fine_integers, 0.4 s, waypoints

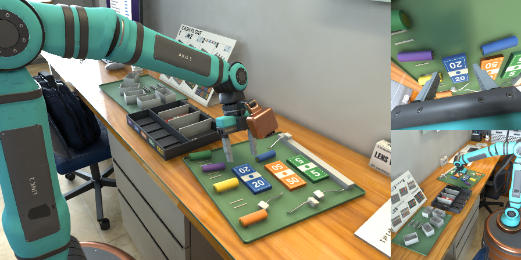R 604 35 60, 3 -40 -92, 100 6 1, 72. Camera 198 -577 561, 34 80 -50, 92 -39 0
60436,3499,5991,19322,20400,-3984,7221

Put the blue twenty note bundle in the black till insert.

60462,3429,1945,19313,20325,-4095,7221
